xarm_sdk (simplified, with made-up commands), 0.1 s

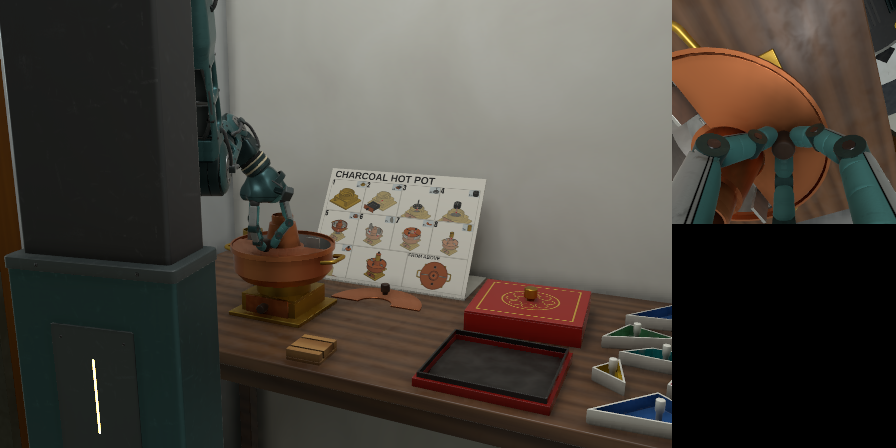R 472 41 173, 2 1 -100, -40 91 0, 15, tips 0 -16 151, 13 8 152, -14 8 152. Base. Camera -832 -505 542, 93 28 -23, 29 -96 0
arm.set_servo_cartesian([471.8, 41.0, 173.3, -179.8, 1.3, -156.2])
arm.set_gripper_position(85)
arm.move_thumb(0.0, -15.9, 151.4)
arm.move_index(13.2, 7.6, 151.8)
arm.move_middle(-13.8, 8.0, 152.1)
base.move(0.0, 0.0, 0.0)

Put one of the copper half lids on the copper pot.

arm.set_servo_cartesian([471.6, 41.0, 172.3, -179.8, 1.3, -156.1])
arm.set_gripper_position(0)
arm.move_thumb(0.0, -11.0, 148.9)
arm.move_index(5.7, 3.6, 147.8)
arm.move_middle(-5.8, 3.0, 147.6)
base.move(-0.1, 0.0, 0.0)
